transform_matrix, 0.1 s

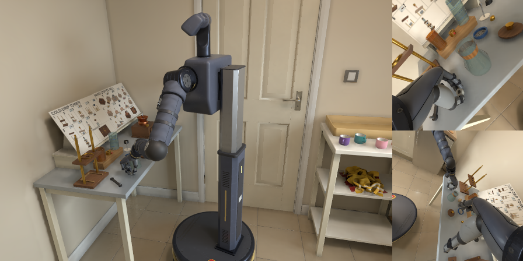R 360 -110 1047, 0 0 -100, 18 98 0, 96, tips 15 -12 123, 21 106 124, 4 106 125, -13 107 122, -28 104 102. L 382 266 781, 1 0 -100, -100 0 -1, 13, tips 15 -31 124, 24 -58 125, 6 -60 125, -10 -41 62, -21 -40 56. Base. Camera -586 1252 1541, 45 -82 -36, -88 -47 -3
right matrix: -0.984 0.177 0.000 0.360 0.177 0.984 0.000 -0.110 0.000 0.000 -1.000 1.047; gripper: 0.096; thumb: 0.015 -0.012 0.123; index: 0.021 0.106 0.124; middle: 0.004 0.106 0.125; ring: -0.013 0.107 0.122; little: -0.028 0.104 0.102
left matrix: -0.003 -1.000 0.005 0.382 -1.000 0.003 0.001 0.266 -0.001 -0.005 -1.000 0.781; gripper: 0.013; thumb: 0.015 -0.031 0.124; index: 0.024 -0.058 0.125; middle: 0.006 -0.060 0.125; ring: -0.010 -0.041 0.062; little: -0.021 -0.040 0.056
base: 0.000 0.000 0.000

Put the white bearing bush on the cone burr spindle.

left matrix: -0.003 -1.000 0.006 0.382 -1.000 0.003 0.001 0.266 -0.001 -0.006 -1.000 0.793; gripper: 0.000; thumb: 0.016 -0.043 0.121; index: 0.023 -0.050 0.124; middle: 0.006 -0.053 0.123; ring: -0.010 -0.041 0.059; little: -0.021 -0.040 0.054
